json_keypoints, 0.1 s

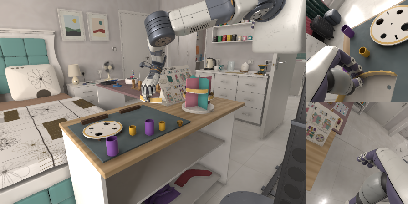R 370 -390 542, 0 0 -100, 100 0 0, 96, tips 15 -12 123, 21 106 124, 4 106 125, -13 107 122, -28 104 102. L 449 450 154, 1 -1 -100, 49 -87 1, 0, tips 14 -42 124, 23 -54 125, 6 -54 125, -10 -42 56, -22 -41 51. Base. Camera -324 876 403, 82 -49 -29, -51 -86 -3
{"right": {"points": [369.5, -389.5, 662.4, 311.5, -389.6, 542.4, 427.5, -389.5, 542.4], "thumb": [14.9, -12.0, 123.1], "index": [21.1, 105.6, 124.2], "middle": [3.9, 106.3, 125.3], "ring": [-12.5, 106.7, 121.6], "little": [-28.1, 104.4, 102.2]}, "left": {"points": [448.3, 450.8, 274.1, 454.1, 441.5, 154.2, 444.2, 458.9, 154.0], "thumb": [14.4, -41.8, 124.0], "index": [23.0, -53.6, 125.4], "middle": [6.4, -54.3, 124.9], "ring": [-10.4, -42.0, 56.2], "little": [-22.0, -41.4, 51.3]}, "base": [0.0, 0.0, 0.000]}

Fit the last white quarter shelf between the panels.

{"right": {"points": [370.1, -389.8, 662.4, 312.0, -389.9, 542.4, 428.0, -389.8, 542.4]}, "left": {"points": [461.3, 408.2, 312.1, 464.5, 397.7, 192.2, 459.5, 417.2, 192.0], "thumb": [16.9, -59.6, 116.6], "index": [21.0, -43.7, 121.4], "middle": [5.7, -46.3, 120.9], "ring": [-10.6, -42.2, 56.0], "little": [-21.2, -40.6, 52.1]}, "base": [-0.1, 0.1, -0.001]}
